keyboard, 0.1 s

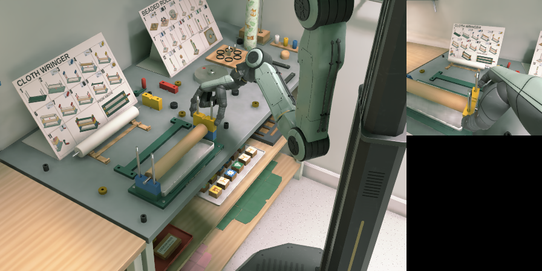R 5 1002 1385, -27 86 -44, -84 1 54, 51, tips 19 8 149, 19 104 150, 8 54 76, -13 52 67. Base. Camera 1119, 0 62 79, 100 0 0

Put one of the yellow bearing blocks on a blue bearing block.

> r1 x1 thumb -1 -17 0 index -1 17 1
